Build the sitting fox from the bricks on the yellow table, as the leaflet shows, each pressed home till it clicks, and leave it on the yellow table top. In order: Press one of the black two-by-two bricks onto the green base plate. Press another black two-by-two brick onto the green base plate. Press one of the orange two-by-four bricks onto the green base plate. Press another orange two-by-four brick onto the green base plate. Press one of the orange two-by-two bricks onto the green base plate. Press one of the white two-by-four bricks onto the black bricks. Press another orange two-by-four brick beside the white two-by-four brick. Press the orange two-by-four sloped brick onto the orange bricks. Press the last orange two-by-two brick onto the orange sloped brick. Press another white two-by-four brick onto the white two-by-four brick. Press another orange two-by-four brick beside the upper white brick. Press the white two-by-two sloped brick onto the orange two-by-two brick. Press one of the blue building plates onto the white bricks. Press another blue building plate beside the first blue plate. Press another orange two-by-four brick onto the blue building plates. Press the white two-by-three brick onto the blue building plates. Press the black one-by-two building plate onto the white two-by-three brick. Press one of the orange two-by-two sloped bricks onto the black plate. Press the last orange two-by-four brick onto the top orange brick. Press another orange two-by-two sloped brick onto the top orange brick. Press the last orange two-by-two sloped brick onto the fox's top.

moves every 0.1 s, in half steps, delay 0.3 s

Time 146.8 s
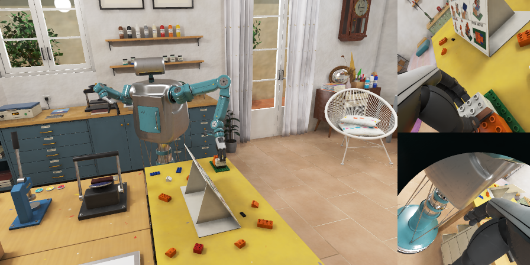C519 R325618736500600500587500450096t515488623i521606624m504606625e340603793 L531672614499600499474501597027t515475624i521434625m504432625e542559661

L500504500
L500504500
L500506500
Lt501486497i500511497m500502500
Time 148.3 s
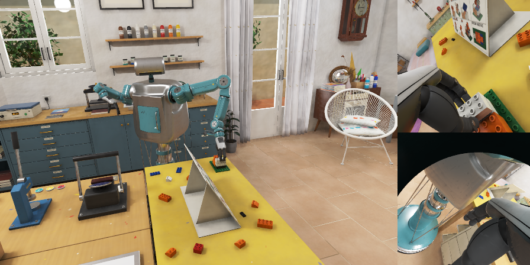C519 R325618736500600500587500450096t515488623i521606624m504606625e340603793 L530673614499600499474501597027t515475624i521434625m504432625e542559661

hold
L500506500t502483496i499513497m500504499
L500510500t503474492i499518494m500507498
L500516500t504473491i499519494
L500522500t504472491i499519493m500507498
L500528500
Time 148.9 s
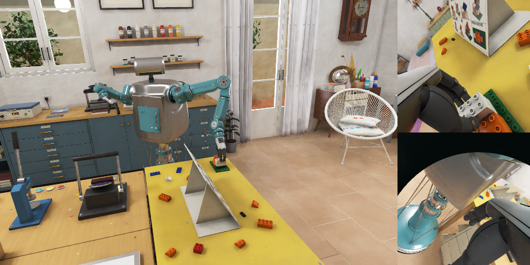C519 R325618736500600499587500450096t515488623i521606624m504606625e340603793 L530673614499600499474501596027t515475624i521434625m504433625e542560661

L500530500
Lt503472491i500518494m500508497
hold
hold
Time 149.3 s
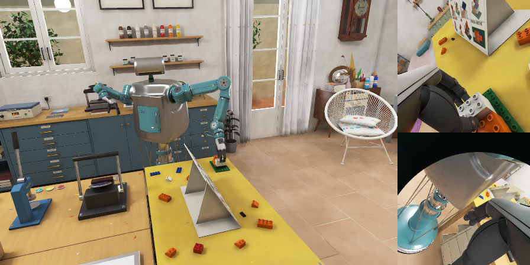C519 R325618737500600499587500450096t515488623i521606624m504606625e340603793 L530674614499600498474502596026t514475624i521435625m504433625e543561660

L500512502
L500500502t502479494i499514496m500506498
L500498500t501493499i499505499m500502500
Lt500501500i500500499m500500499
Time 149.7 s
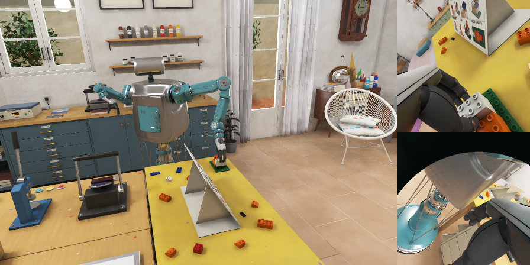C519 R325618737500600499587500450096t515488623i521606624m504606625e340603793 L530674614499600498474501596025t514475624i522435625m504434624e543561660

Lt500501500i500499500m500499500
Lt500501500i500499500m500498500
Lt500502500i500498500m500498500
Lt500503500i500496500m500496500
